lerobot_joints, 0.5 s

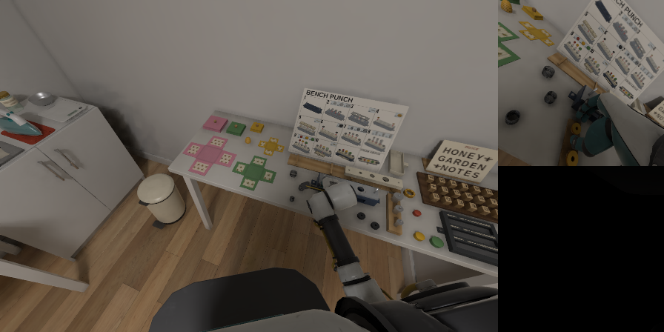R joints -5 18 102 -5 -63 38, 422 -374 829, 3 -2 -100, 87 -50 4, 32, tips 15 23 125, 23 71 125, 7 70 125, -10 40 66, -22 39 60. Torso joints 419. Base. Camera 69 -17 1517, 63 -11 -77, -17 -99 0
{"j1.pos": -5.1, "j2.pos": 17.7, "j3.pos": 101.9, "j4.pos": -5.3, "j5.pos": -63.5, "j6.pos": 37.8, "grip.pos": 33, "thumb_x.pos": 14.9, "thumb_y.pos": 23.3, "thumb_z.pos": 124.6, "index_x.pos": 23.5, "index_y.pos": 70.6, "index_z.pos": 125.2, "middle_x.pos": 6.5, "middle_y.pos": 70.0, "middle_z.pos": 125.1, "ring_x.pos": -10.1, "ring_y.pos": 40.2, "ring_z.pos": 65.9, "little_x.pos": -21.6, "little_y.pos": 39.3, "little_z.pos": 59.6, "t1.pos": 418.8, "forward.pos": 0.0, "left.pos": 0.0, "turn_left.pos": 0.0}

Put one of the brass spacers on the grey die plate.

{"j1.pos": -5.2, "j2.pos": 17.4, "j3.pos": 100.8, "j4.pos": -5.7, "j5.pos": -62.3, "j6.pos": 37.9, "grip.pos": 14, "thumb_x.pos": 15.0, "thumb_y.pos": 32.7, "thumb_z.pos": 124.6, "index_x.pos": 23.5, "index_y.pos": 62.5, "index_z.pos": 125.2, "middle_x.pos": 6.5, "middle_y.pos": 59.8, "middle_z.pos": 125.1, "ring_x.pos": -10.2, "ring_y.pos": 39.5, "ring_z.pos": 65.8, "little_x.pos": -21.4, "little_y.pos": 39.3, "little_z.pos": 59.6, "t1.pos": 418.8, "forward.pos": 0.0, "left.pos": -0.2, "turn_left.pos": 0.0}
